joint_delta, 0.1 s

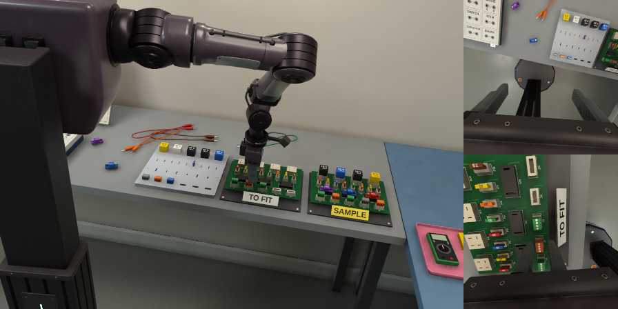R joints 40 86 -79 99 -52 -9 17, 319 -472 52, 0 0 -100, -99 12 0, 24. L joints 153 5 -112 119 -41 47 -147, 303 -53 415, 0 0 -100, 0 -100 0, 110. Torso joints 875. Base. Camera -820 -421 824, 85 1 -52, 5 -100 6

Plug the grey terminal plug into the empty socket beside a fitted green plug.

R500469511559473444570500 L500500500499500500500500 B500500500
